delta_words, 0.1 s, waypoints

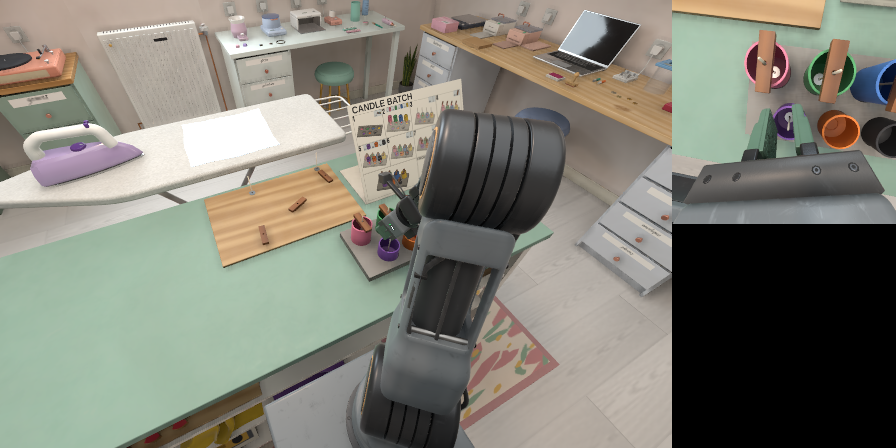R 130 578 504, -32 89 33, 72 0 69, 22. Base. Head -26 48. Camera 687, 0 74 67, 100 0 0

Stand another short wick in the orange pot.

R left 109 up 27 away 66 tipaway 0 open 6 B500500500 E498499
